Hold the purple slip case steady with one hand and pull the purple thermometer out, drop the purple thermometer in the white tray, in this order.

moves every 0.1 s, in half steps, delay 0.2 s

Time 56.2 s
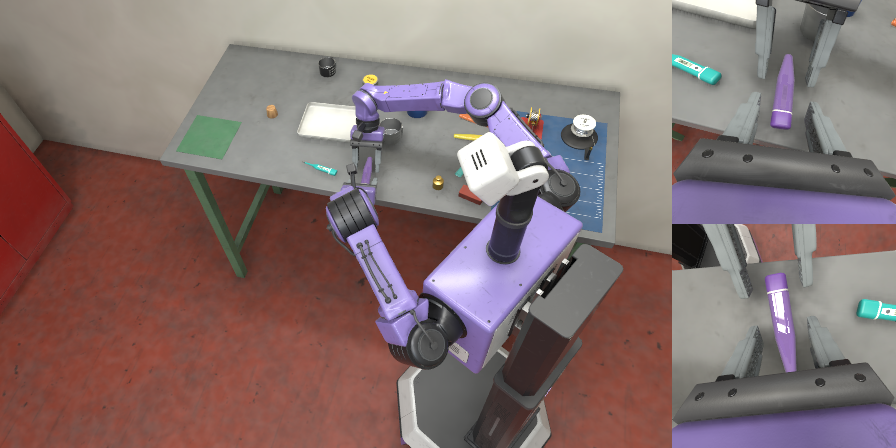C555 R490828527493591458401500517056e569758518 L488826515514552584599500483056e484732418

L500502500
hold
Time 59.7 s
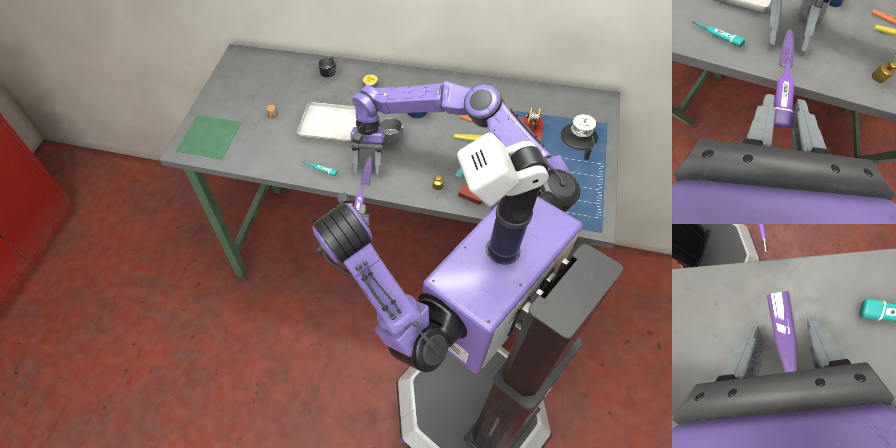C555 R490829527493590458401500517056e569759518 L482817484514552584599500483026e481715397

R500482500 L449490529500492500500
R502460499 L428486544500490500500
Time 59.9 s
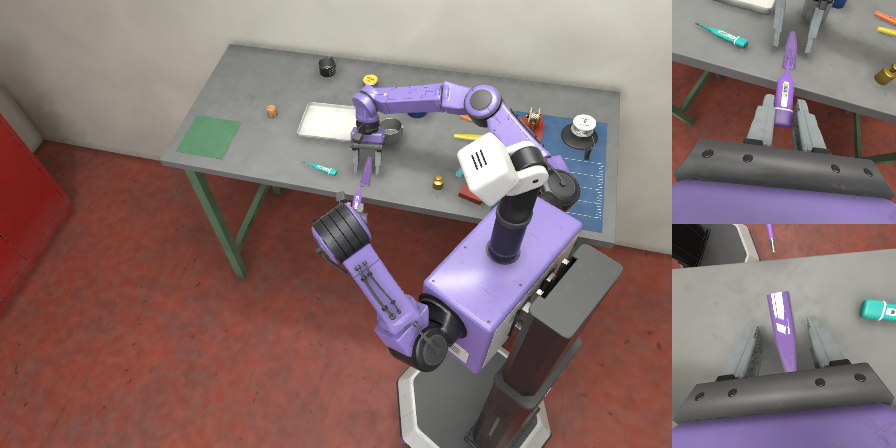C555 R490829527493590458401500517056e569759518 L481817485513552584599500484026e480716397

R506424499 L406484554500486500500
R515394499 L393482563500484500500e469528508
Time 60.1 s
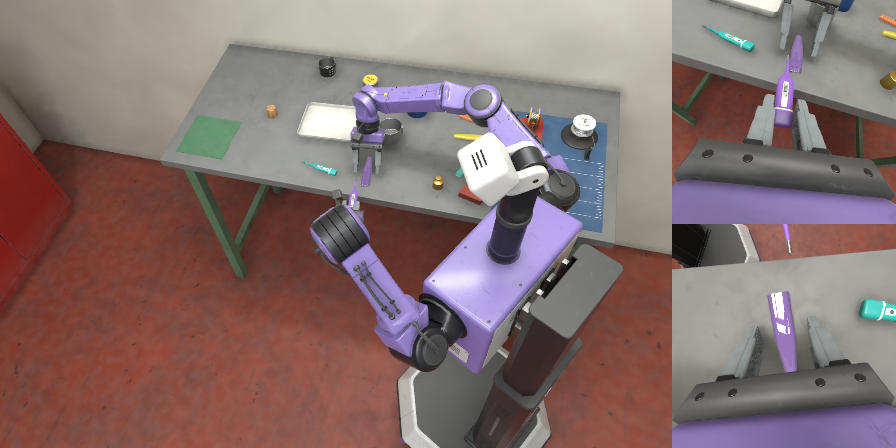C555 R490828527493590458401500517056e569759518 L478816487512552584599500486026e480716397

R527378500 L381482566500482500500e467534514
R538382500 L376482571500482500500e463542516
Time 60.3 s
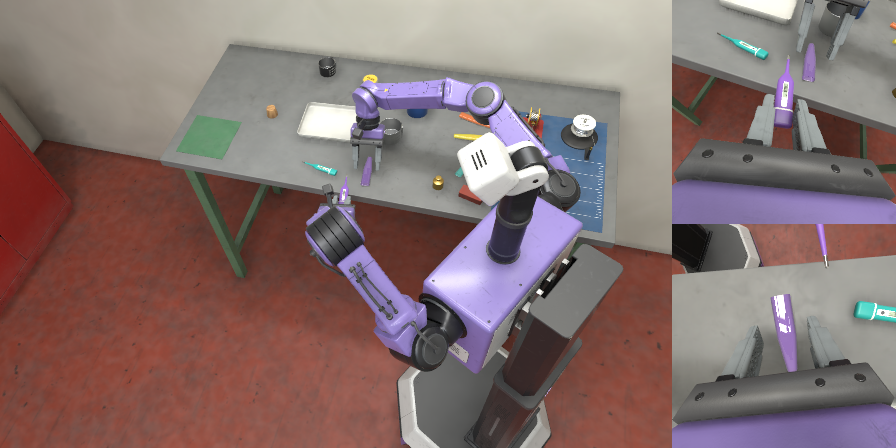C555 R490823527493591458401500517056e570757518 L470815492509552585599500489026e477718397

R538408500 L373484572501482502500e460550519
R531438500 L371486573501482502500e462556523
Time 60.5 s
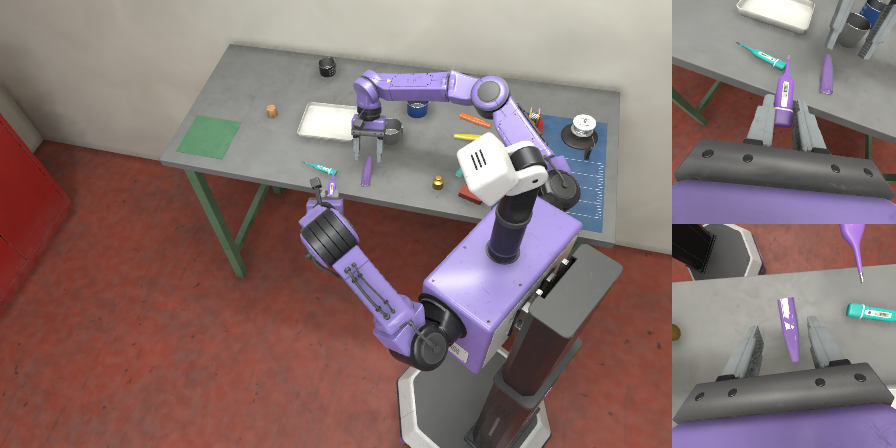C555 R492813527493591458401500517056e572752518 L462814497506552585600499494026e474720398

R520466499 L370486571501484502500e472558534
L374488570500484500500e484558545
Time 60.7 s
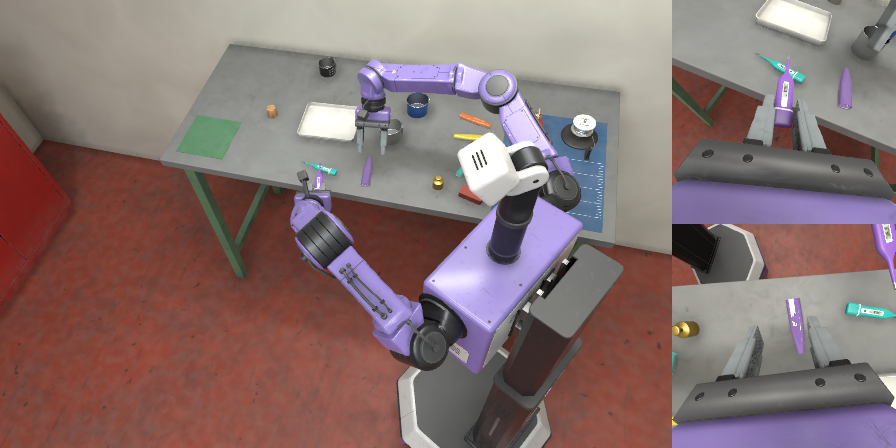C555 R495806527492591458401500517056e576748518 L452813503502552585600500498026e471724399

L386490562500486500500e498554552
L404492555500488500500
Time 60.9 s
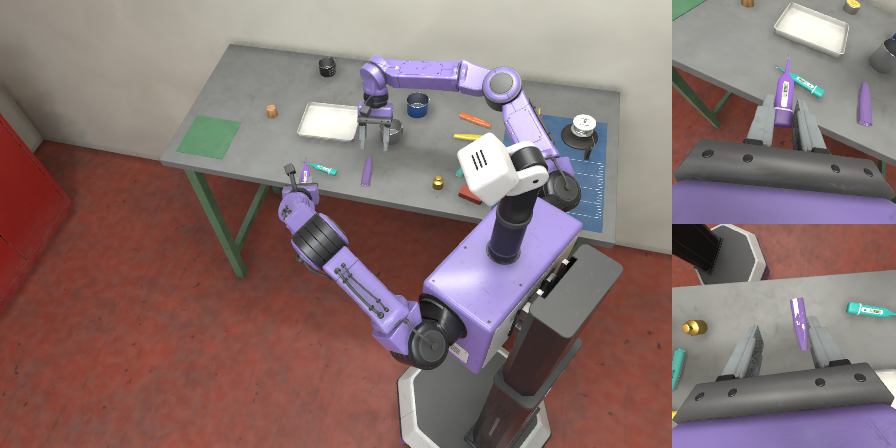C555 R497803527493591458401500517056e578746518 L443812508498552585600500502026e468728401

L427494542501490502500
R500500500 L450496531
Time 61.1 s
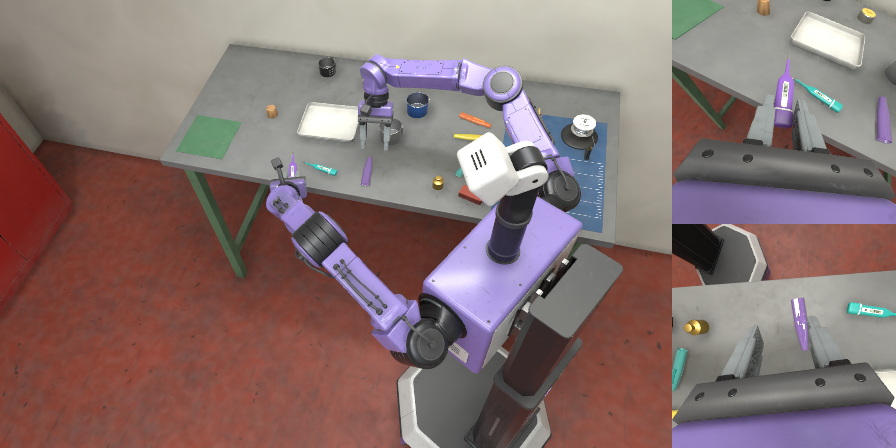C555 R497803527493591458401500517056e578745518 L434811513495553585600499506026e468733405

L471498518
hold
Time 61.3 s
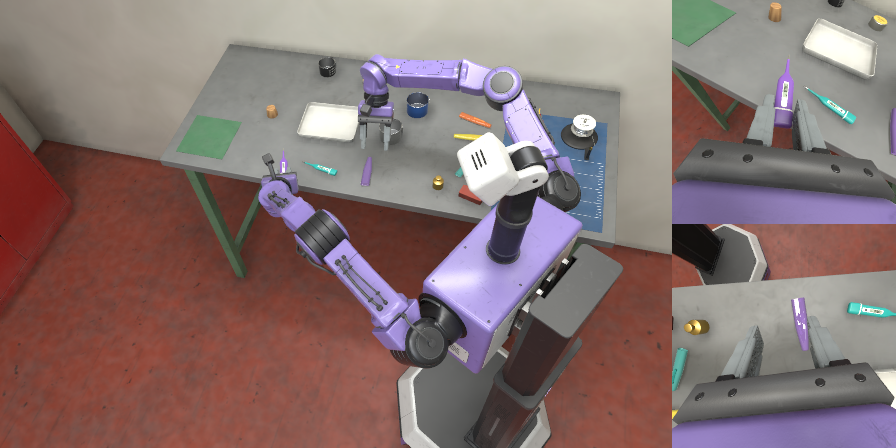C555 R497803527493590458401500517056e578745518 L428811517493553585600500508026e469736409

hold
hold
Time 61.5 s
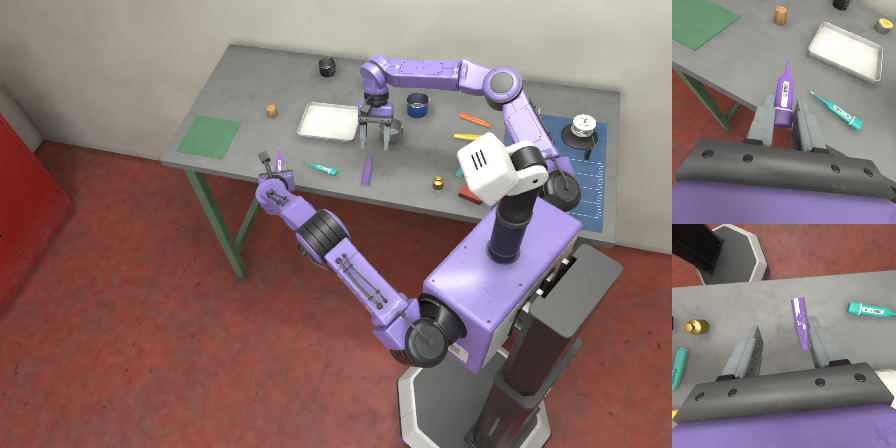C555 R497803527493590458401500517056e578745518 L426811518492552585600500509026e469738410

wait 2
B503500491
B507500474
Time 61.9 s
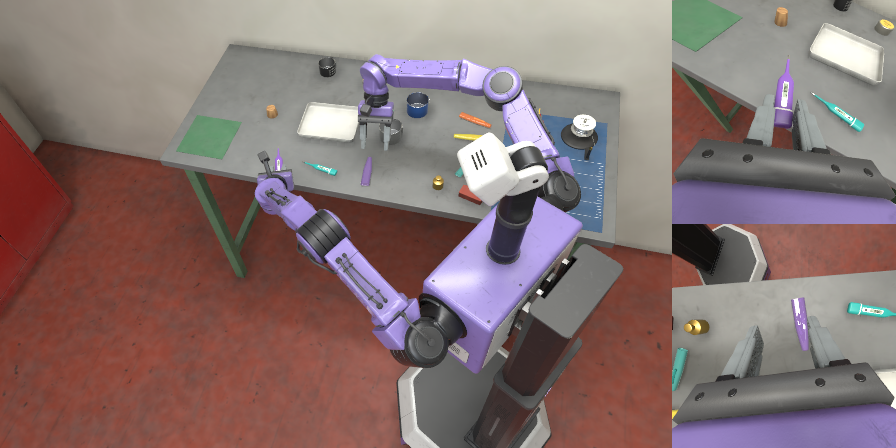C555 R497803527493590458401500517056e578745518 L425811519492552585600500509026e469739411

R501500502 L502500504 B512500454
R503502507 L503502507 B516499439
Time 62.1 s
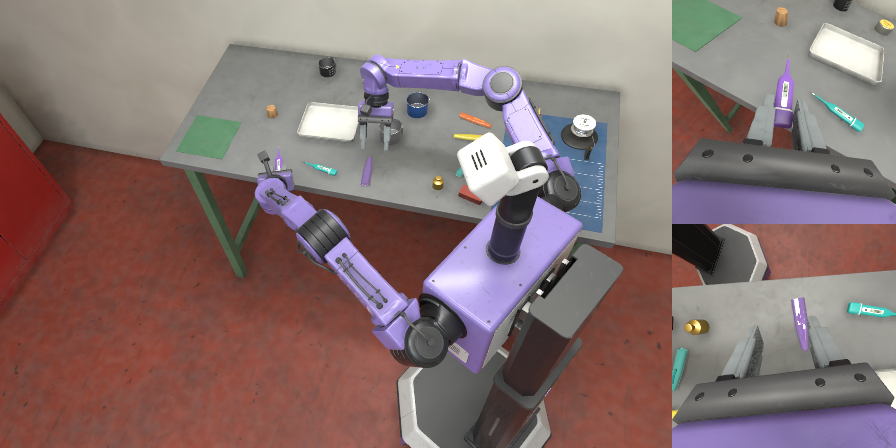C555 R497803527493591458401500517056e578745518 L426811519492552585600500509026e469739412

B519499431
L504500505 B519499429
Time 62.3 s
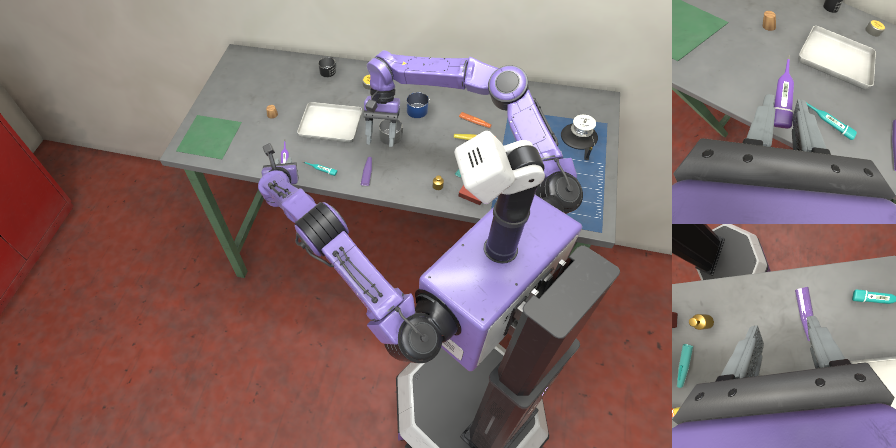C555 R503803532491591459403500523056e584745519 L431810528497552585600500503026e468739419

B517499435
B515499445
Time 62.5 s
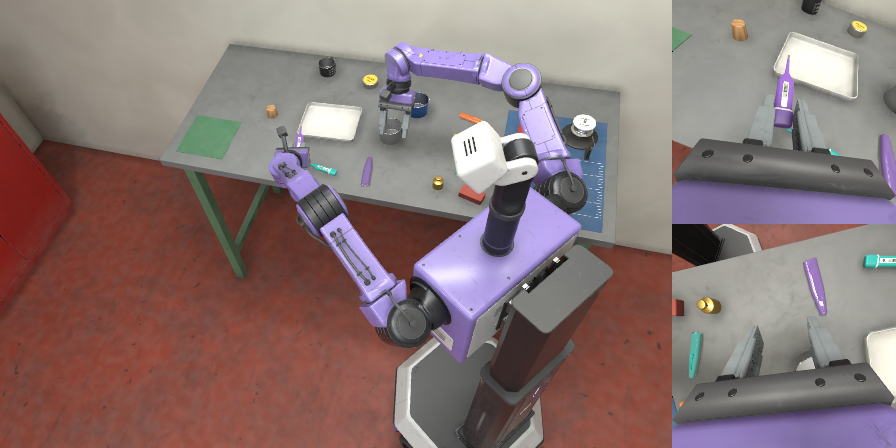C555 R514803542487591460405500532056e593745520 L442811544505552585600500494026e468739431

L500496496 B511500462
L498498496 B505500481
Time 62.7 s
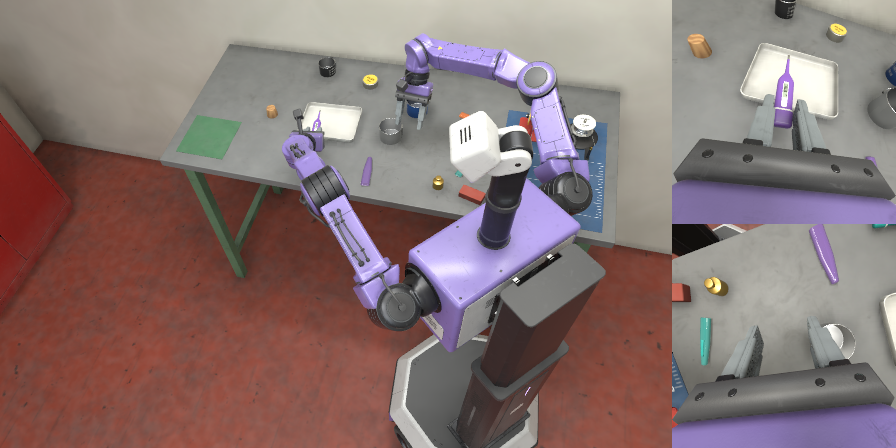C555 R526803549483590461409500541056e602745520 L454811558513552584599500485026e470739443

L496498495
R495496494 L494496492
